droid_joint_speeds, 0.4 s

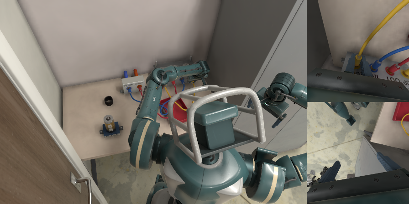R joints 146 53 -106 125 -52 98 -76, 301 -203 317, 9 -5 -99, 57 82 1, 110. L joints 94 7 -116 55 85 -67 82, 651 108 47, 34 20 -92, -49 87 0, 17. Torso joints 387. Base. Camera -319 84 1107, 57 16 -81, 27 -96 1

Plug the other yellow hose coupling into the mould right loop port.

[-0.01, -0.01, 0.00, -0.01, 0.00, 0.00, -0.01, 0.00, -0.05, -0.04, 0.01, -0.18, 0.00, 0.02, -0.13, 1.00, 0.000, 0.000, 0.000, 0.000]
